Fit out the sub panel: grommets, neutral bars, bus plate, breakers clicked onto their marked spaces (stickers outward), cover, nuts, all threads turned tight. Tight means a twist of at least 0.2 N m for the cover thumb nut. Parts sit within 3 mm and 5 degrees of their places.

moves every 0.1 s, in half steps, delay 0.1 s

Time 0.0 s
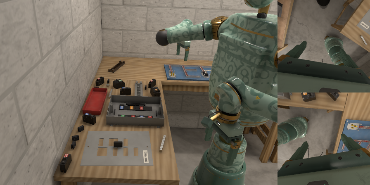C528 R582636645500600501470500595110e540587586 L572630397500600499470501595110e637585370

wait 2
R502498499499500498500
R503498498496500495500
R502496496495500494500
R504496495494502489500
R505494494493502485500e502512493
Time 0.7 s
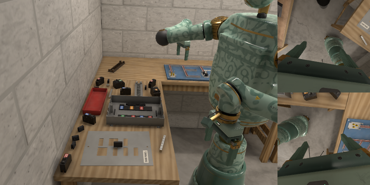C528 R583635644503600498470503595110e540586586 L572630397500600499470501595110e637585370

R507490492492502483500e502514493
R509486493490502480500e501510494
R511484491490502475500e501512492
R513480490490504470500e502512493
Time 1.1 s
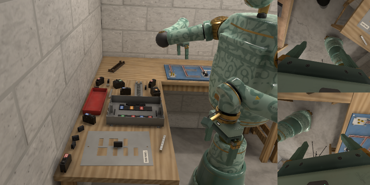C528 R584633642516598492473512595110e540589585 L572630397500600499470501595110e637585370

R514474489491504466500e503514490
R514468492493506462500e503516490
R514462492495506458500e503516490
R512452493498508451500e504518489
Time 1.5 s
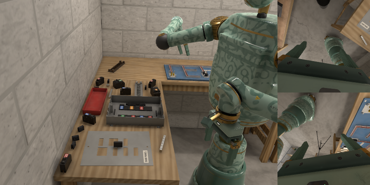C528 R587628640539591484481525595110e540592582 L572630397500600499470501595110e637585370

R509444495502508448500e506518488
R505438496507508444500e505520486
R499430496511508439500e506522485
R489420496517506434500e508524484
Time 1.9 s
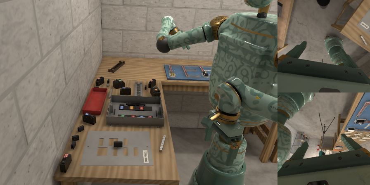C528 R589616639570569482498528596110e541596580 L572630397500600499470501595110e637585370

R478412494525504430500e509524483
R464408493533502429500e509526483
R449404489541498425500
R431404480547492423500
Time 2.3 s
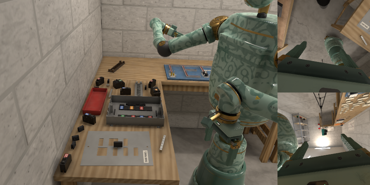C528 R583597638595528487511507599110e543601576 L572630397500600499470501595110e637585370

R414408471554488423500
R397416461561480425500
R381428448567472423500e517530482
R368444430571466422500e516528478
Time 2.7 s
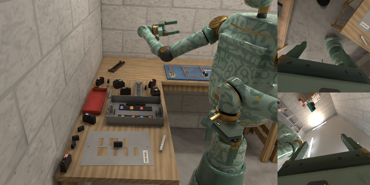C528 R565577632597474496494465593110e546607572 L572630397500600499470501595110e637585370

R359462412574458422500e520528480
R348480392580446423500e522530483
R340486366588434421500e521526494
R354472347596434431500e511512511
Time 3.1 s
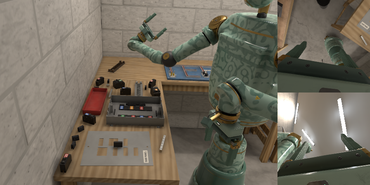C528 R533569613567426494439441553110e550613568 L572630397500600499470501595110e637585370

R392452348591444455500e495490526
R427446354585454472500e485476529
R449458355581462478500e482470529
R460478357584466478500e482468529
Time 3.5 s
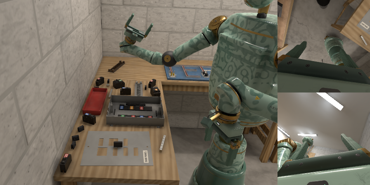C528 R508560581545418463411459482110e549612571 L572630397500600499470501595110e637585370

R469506362584470478500e485468529
R476530372584474478500e486470528
R485554385583478476500e489472529
R488572400583482476500e491470527
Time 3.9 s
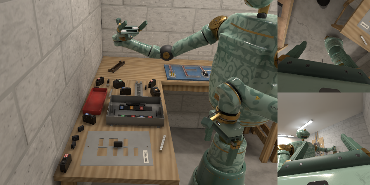C528 R500561550546445430416499446110e546605577 L572630397500600499470501595110e637585370

R494582416584488478500e491468527
R499578433586492484500e490464526
R498566448587496488500e484454525
R492556463586502494500e484446525
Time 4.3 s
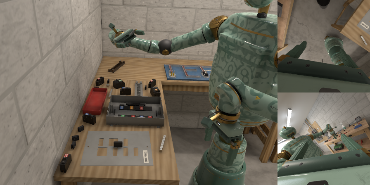C528 R499578531548487413426547452110e543598582 L572630397500600499470501595110e637585370

R487552480583510499500e484442525
R482552499581516503500e488442527
R478552517575520502500e492446526
R476550531568522503500e496452524
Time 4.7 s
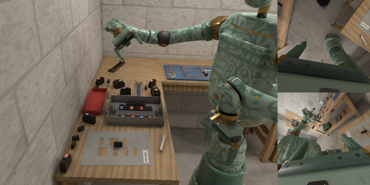C528 R496591526544540419427568494110e540586587 L572630397500600499470501595110e637585370

R473548544565524505500e498454524
R470544553561526506500e504456525
R472538559553528507500e504460525
R475534565549528508500e507466525
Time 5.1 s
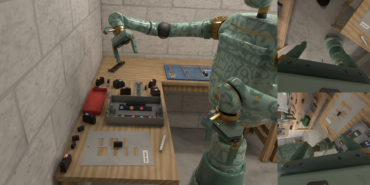C528 R490602535529576442429558540110e540576593 L572630397500600499470501595110e637585370

R475532570545528509500e504470522
R477526568540526509500e506472521
R480520566536524507500e509476518
R485518565532522508500e506476518
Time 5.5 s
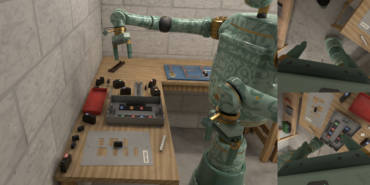C528 R485610550515593467438535570110e542570598 L572630397500600499470501595110e637585370

R487514561527520509500e506478518
R488512557523518507500e511486517
R491510550521516507500e508488514
R493508543518514507500e507486512
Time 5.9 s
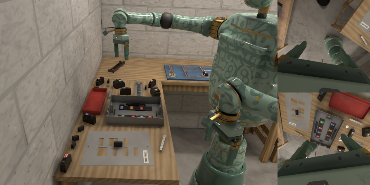C528 R481613563505599486449515585110e544565602 L572630397500600499470501595110e637585370

R494506538514512505500e503490508
R496504531512510503500e505492506
R498502524510506503500e505492506
R499502516506504501500
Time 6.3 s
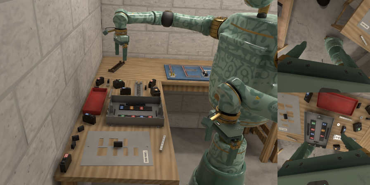C528 R480615572501600497457503590110e545563604 L572630397500600499470501595110e637585370

hold
R501500502501500502500
hold
hold
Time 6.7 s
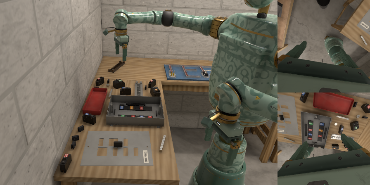C528 R480615574500600500459500591110e546563604 L572630397500600499470501595110e637585370

hold
B501499498
B505498494
B509496489
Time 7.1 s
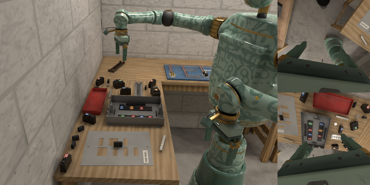C528 R480615575500600500459500591110e546563605 L571630398500600499470501596110e637585370

B513494485
B517492480
B521491476
B523490473
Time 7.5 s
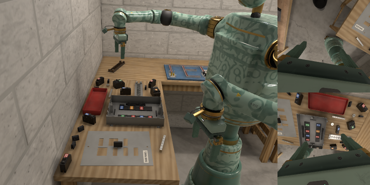C528 R477615583500600500464500593110e544563609 L559630402500600499475501597110e625585371

B525489470
B526488469
L501498502 B527488468
B526488468
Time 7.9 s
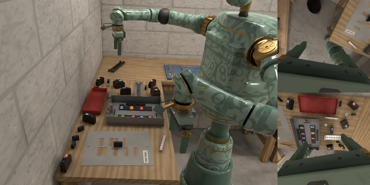C528 R472615599500600500472500596110e542563619 L537630411500600499484501599110e601585374

B526488468
B525488470
B523489473
B520491477
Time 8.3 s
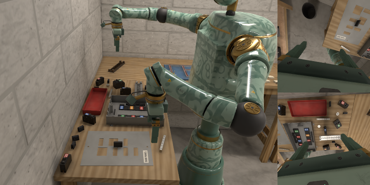C528 R470615616500600500482500598110e541563629 L517630423500600499494501600110e576585380

B516493481
B512494485
B509496489
hold
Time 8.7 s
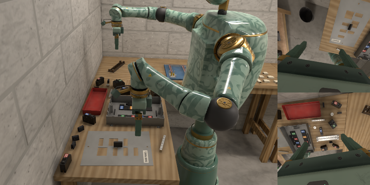C528 R469616626500600500487500599110e541563636 L505630430500600499499501600110e561585385

hold
hold
hold
hold
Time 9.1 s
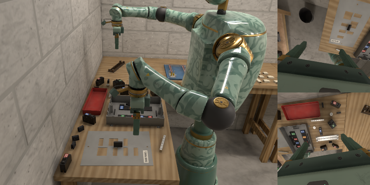C528 R469615627500600500487500599110e541563636 L504630431500600499500501600110e558585386

hold
hold
hold
hold
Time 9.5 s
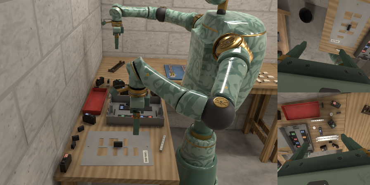C528 R469616627500600500487500599110e541563636 L504630431500600499500501600110e559585386

R500502500 L500502500
R500510500e500514500 L500510500e499502498
R500522500e498528501 L500520500e499506496
R501532502e500536503 L500530500e498516494
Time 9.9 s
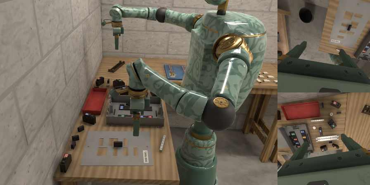C528 R469617627500600500487500599110e541564636 L504632431500600499500501600110e559585385

R502540499e500544503 L500540500e498526494
R502548499e498550504 L502548499e498534497
R500552500e497552502 L500550500e498538497
R500550500e497552502 L500550500e498540497
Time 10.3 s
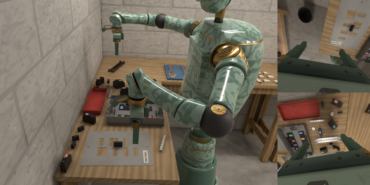C528 R469627627500600500487500599110e541573637 L504641431500600499500501600110e558591384

R500542500e498548504 L503544500e498538497
R503544500e498548504 L503542500e498538497
R503540500e498546504 L500540500e496538498
R500540500e497544502 L500540500e496536498
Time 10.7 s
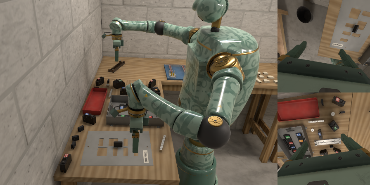C528 R469637627500600500487500599110e540584638 L504652431500600499500501600110e558599384

R500540500e497542502 L500538500e496534498
R500536500e497540502 L502536499e496534498
R500534500e497540502 L502536499e498534497
R502536499e497540502 L500536500e496534498
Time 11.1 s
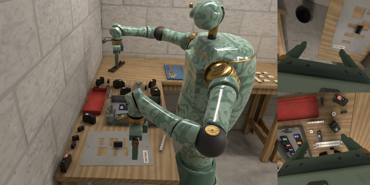C528 R469646627500600500487500599110e540594639 L504660431500600499500501600110e557607383

R503532500e498536504 L500532500e495530496
R501538502e496540505 L500538500e495534496
R500542500e495546504 L501542502e495540496
R500542500499500498500e495548504 L503542500e496540498
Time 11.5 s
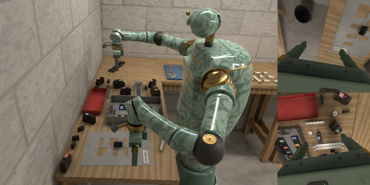C528 R469654627500600500488500599110e540603640 L504669431500600499500501600110e556614382

R500538500e496544505 L502538499e498536497
R503540500e498546507 L502540499e495538496
R502540499e498550507 L500542500e495540496
R502540499e498550507 L500540500e495540496
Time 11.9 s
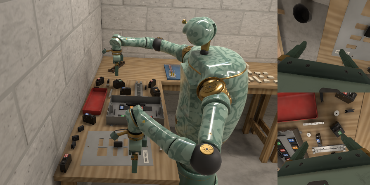C528 R469663627501600500488500599110e539613641 L504678431500600499500501600110e556623382

R500534500e498546507 L502534499e496538495
R501524502501500502500e499540506 L503526500e496530495
R503514500e501526504 L503516500e498516497
Re500512500 L502504499e499504498
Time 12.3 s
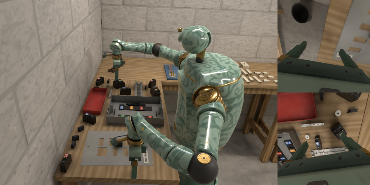C528 R469670627500600500487500599110e539623643 L504685431500600499500501600110e555631381

Le500500500
hold
hold
hold
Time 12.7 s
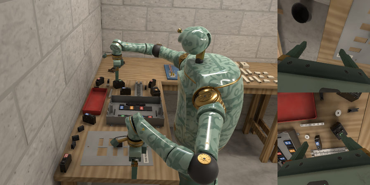C528 R469670627500600500488500599110e539625643 L504685431500600499500501600110e555631380

R500500500500500500460 L498480501
R497500500500500500460 L498454504
R478500502500502503460 L489430511500496500500
R454500503499504508460 L476416521500492500500
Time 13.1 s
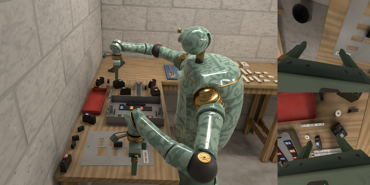C528 R468670627500600500488500599070e539625643 L504678432500600499499501600110e554630380

R421500503498506514460 L455420537500488500500
R400500504498508517480 L436438552499484498500
R390498504498508517500 L423460564499480498500
R390500504499508518500 L415480570500478500500
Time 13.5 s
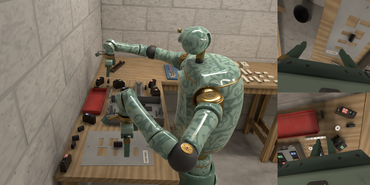C528 R450670628490599499493501600021e529626636 L493663441500600499489501599110e540626386

R411508503501508517500 L414494572501478502500
R437518503501506512500 L414500575501476502500e420504577
R465530504501504507500 L414500575501476502500e425504583
R484538502 L417502572501478502500e435498583
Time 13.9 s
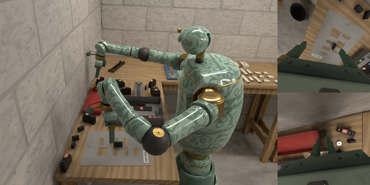C528 R433673629481598499497501600021e516625622 L474661457501600500471501596110e520624402

R497530502 L428502564500480503500e449500578
R500514500 L441504551500484503500
R502504499 L462516532501490502500
R502502499 L478526517502494503500
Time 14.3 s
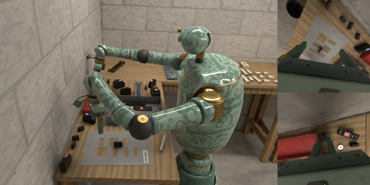C528 R431679629480598499498500600021e514628620 L459662470501600499459501591110e508624420

L491520505
L498508501
hold
hold
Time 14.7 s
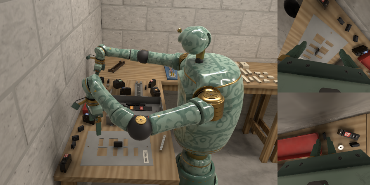C528 R431679629480598499498500600021e515628620 L457665471500600500457500590110e507626422

hold
hold
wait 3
R502522499501498502500
R500546500501496502500
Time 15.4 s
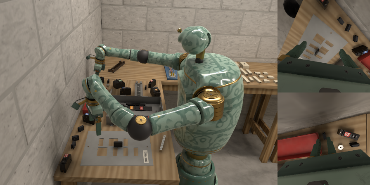C528 R431679629479598499498500600021e515628620 L457665471500600500457500590110e507627422

R498562501
R500566500501498502500
R502556499
R503540500
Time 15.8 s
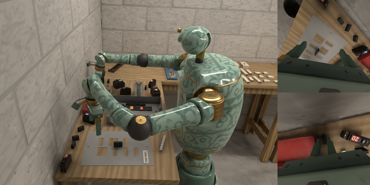C528 R431693629479598500496499600021e515634618 L457665471500600500457500590110e507627422

R501522502
hold
hold
R502498499
hold
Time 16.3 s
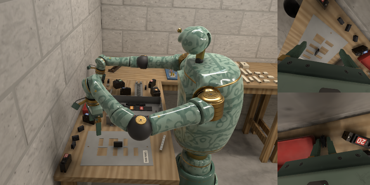C528 R431697629478598500496499600021e514637617 L457665471500600500457500590110e507627422

hold
R500498500500500500479
hold
hold
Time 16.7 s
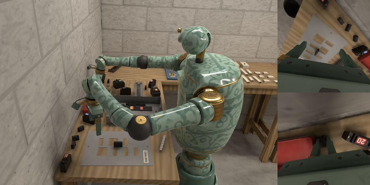C528 R431697629478598500496499600011e514637617 L457665471500600500457500590110e507627422

hold
R502494499
R502472499
R503446498500498500500
R507416489499490498500
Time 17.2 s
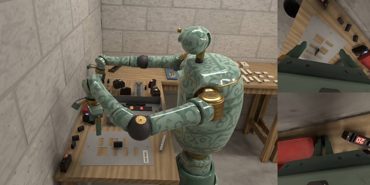C528 R431695629478598500496499600011e515636618 L457665471500600500457500590110e507627422

R513398475499482498500
R526404449500466497500
R540422424501448494500
R551452405501434492500
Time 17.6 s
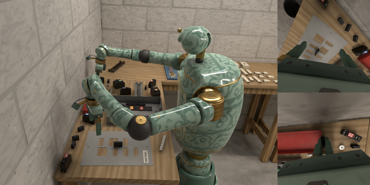C528 R434676623479598497481499598011e518628624 L457665471500600500457500590110e507627422

R555478394501424492500
R558492389502420493500
R560496388505420494500
R561496389505422494500
